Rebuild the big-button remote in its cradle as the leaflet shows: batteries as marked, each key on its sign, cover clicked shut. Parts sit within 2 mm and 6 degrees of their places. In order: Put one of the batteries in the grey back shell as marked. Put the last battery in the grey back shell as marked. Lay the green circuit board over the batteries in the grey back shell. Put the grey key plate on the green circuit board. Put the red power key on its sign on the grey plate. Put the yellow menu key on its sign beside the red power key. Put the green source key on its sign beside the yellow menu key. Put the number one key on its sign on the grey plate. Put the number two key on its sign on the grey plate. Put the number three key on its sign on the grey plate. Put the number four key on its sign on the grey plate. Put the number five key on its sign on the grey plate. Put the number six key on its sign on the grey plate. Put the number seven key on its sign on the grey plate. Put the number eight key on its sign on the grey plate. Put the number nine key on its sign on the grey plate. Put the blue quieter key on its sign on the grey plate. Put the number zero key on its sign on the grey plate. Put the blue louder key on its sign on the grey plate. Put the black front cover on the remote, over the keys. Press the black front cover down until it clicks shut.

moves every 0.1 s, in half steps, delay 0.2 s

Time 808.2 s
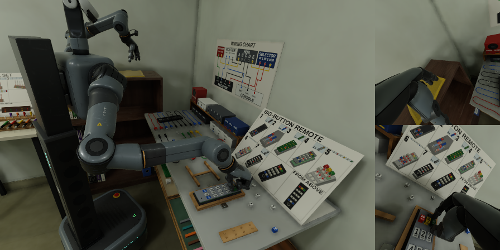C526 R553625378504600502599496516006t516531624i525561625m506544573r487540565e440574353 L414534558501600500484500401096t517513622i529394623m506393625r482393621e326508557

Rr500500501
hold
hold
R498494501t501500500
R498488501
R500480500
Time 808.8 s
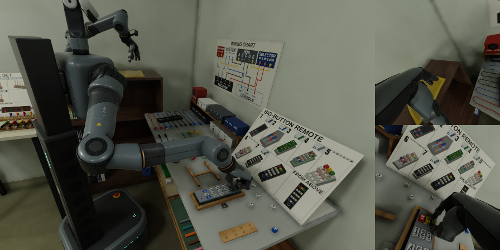C526 R553625378504600502599496516006t516531624i525562625m506544575r487540567e440574353 L414534558501600500484500401096t517513622i529394623m506393625r482393621e326508557

R498472504
R490472526501504502500
R478478549501506502500
R465486572500508500500
R457494584500510500500
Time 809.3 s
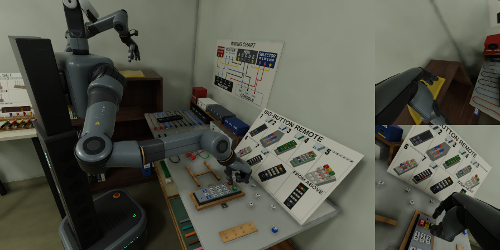C526 R551618383504600502599496514006t517531624i525562625m506544575r487540567e439573352 L414534558501600500484500401096t517513622i529394623m506393625r482393621e326508557

R453500589500510500500
R453500589500508500500t500499500i500501500
R452500587500508500500e497524515
R452500587500510500500e504524517
R452500587500510500500e509526521
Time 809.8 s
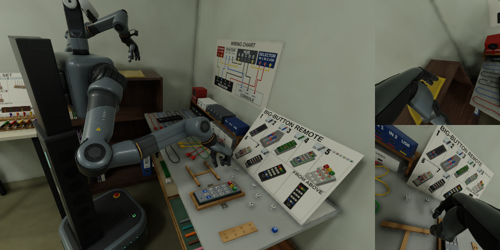C526 R538618407504600501600496505007t517530624i525563625m506544575r487540567e436581357 L414534558501600500484500401096t517513622i529394623m506393625r482393621e326508557

R453500589500508500500t500499500e517528525
R454500586500508500500e524528527
R454500586500510500500i500501500e528530531
R454500586500510500500e533532538
R453498589500508500500e538534544
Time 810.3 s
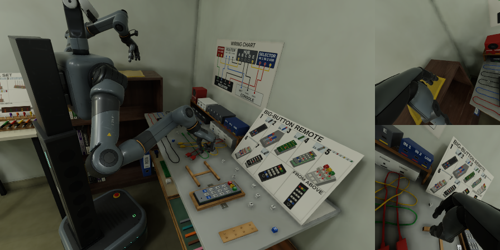C526 R525618431505600501600495495008t517529624i525563625m506544575r487540567e441589364 L413534558501600500484500401096t517513622i529394623m506393625r482393621e326508557

R454498586500508500500e541536551
R454500586501510502500e541536560
R454500586501510502500e540536568
R454500586500508500500
R455500588500508500500
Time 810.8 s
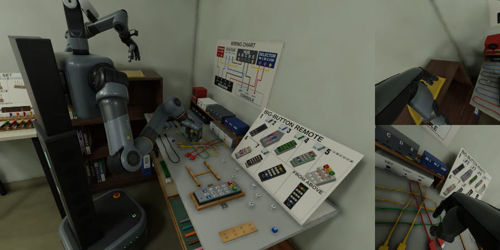C526 R512618456506600501599494486009t517529624i525564625m506544575r487540567e452598379 L414534558501600500484500401096t517513622i529394623m506393625r482393621e326508557

R453500589500510500500
R452500587500510500500
R455500588502510499500e489532604
R455498588502510499500e443538618
R454500586500508500500e423530618
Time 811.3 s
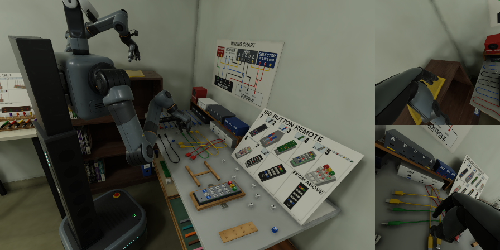C526 R500618480507600500597493476009t517529624i525564625m506544575r487540567e456608405 L414534558501600500484500401096t517513622i529394623m506393625r482393621e326508557

R458518575500504500500e446514582
R468536559500502500500
R484544531
R496542508
R502526499503500500500
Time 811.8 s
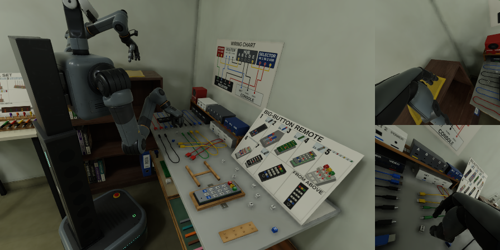C526 R490624498507600499596493472009t517529624i525564625m506544575r487540567e443612425 L413534558501600500484500401096t517513622i529394623m506393625r482393621e326508557

hold
hold
hold
R499514506t500501500i500498500
R498526510
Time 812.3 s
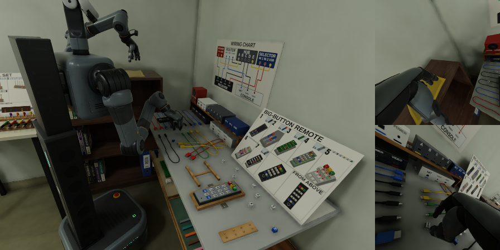C526 R490627498507600500596494472009t517529624i525564625m506544575r487540567e442612423 L413534558501600500484500401096t517513622i529394623m506393625r482393621e326508557

R499528508
R500522503t500501500
R500512500
hold
hold
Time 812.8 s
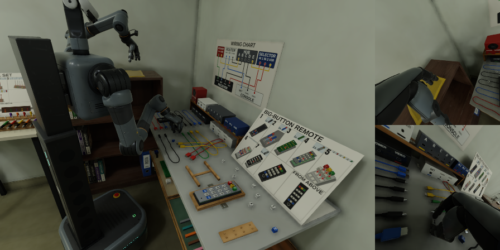C526 R490633499507600500596494472007t517530624i525562625m506544575r487540567e441612423 L413534558501600500484500401096t517513622i529394623m506393625r482393621e326508557

R500502500t500503500i500496500
Rt500505500i500494500
Rt500505500i499494500
R502502499t500506500i499493500
Rt500503499i500497499m500500499
Ri500497498m500500498r500500499
